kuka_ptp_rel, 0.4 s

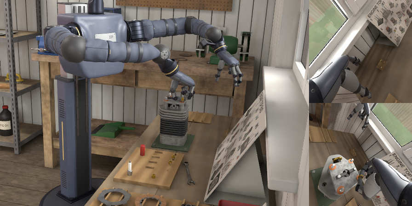R joints 92 30 -96 96 87 -47 7, 553 3 177, 2 1 -100, 49 87 2, 3, tips 17 34 106, 19 58 108, 7 45 62, -10 43 56, -22 42 51. L joints 105 70 -105 109 70 -59 44, 555 332 207, -1 0 -100, -100 4 1, 94, tips 15 8 124, 24 -101 125, 6 -101 125, -10 -41 66, -21 -39 60. Torso joints 639. Base. Camera 1395 -1183 608, -61 74 -29, 76 65 4

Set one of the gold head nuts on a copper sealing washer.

R: PTP_REL {A1 0.00, A2 -0.08, A3 -0.01, A4 -0.09, A5 0.02, A6 -0.01, A7 -0.01}
R: GRIP(7.3)
R: SET_thumb({thumb_x 1.1, thumb_y -3.4, thumb_z 0.6})
R: SET_index({index_x -0.9, index_y 3.7, index_z 1.0})
R: SET_ring({ring_x 1.3, ring_y -0.3, ring_z 0.1})
L: PTP_REL {A1 -0.03, A2 0.01, A3 -0.02, A4 -0.08, A5 0.04, A6 0.07, A7 -0.08}
